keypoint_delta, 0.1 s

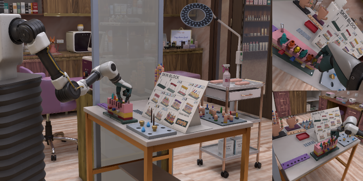R -70 466 2098, 0 100 0, 84 0 54, 7, tips 15 31 124, 16 60 125, 7 44 65, -10 42 58, -22 41 53. Base. Camera 588, 0 19 98, 100 0 0

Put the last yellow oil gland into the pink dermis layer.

R500500500495500497505500503t500497500i499508500m500498505r500499504l500498505 B500500500
